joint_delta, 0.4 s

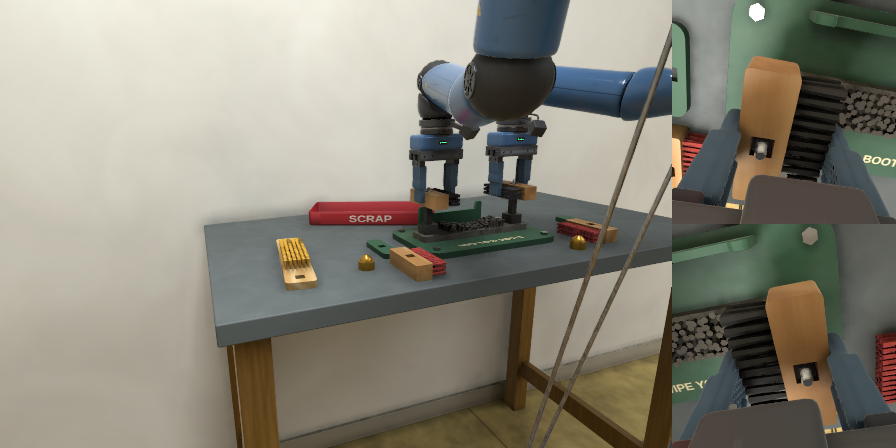R joints -17 9 92 0 -101 18, 473 -94 923, 0 0 -100, -1 -100 0, 58. L joints -18 9 92 0 -101 17, 473 92 925, 1 0 -100, -1 -100 0, 58. Torso joints 812. Base. Camera -257 553 1083, 92 -31 -25, -33 -94 -3

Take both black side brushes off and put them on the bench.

R522524561500412478489 L522530554500414478489 B500500500
